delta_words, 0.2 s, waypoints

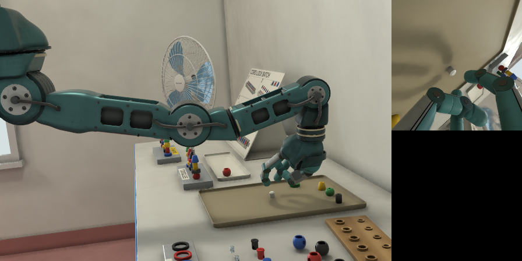R 161 338 1074, -46 72 52, -49 -69 53, 32, tips 0 30 107, 19 11 153, -19 11 152. Base. Camera 1163, -2 18 98, 100 9 0

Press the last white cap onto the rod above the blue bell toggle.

R up 1 tipaway 0 close 1t500500499i500500500m500500500 B500500500
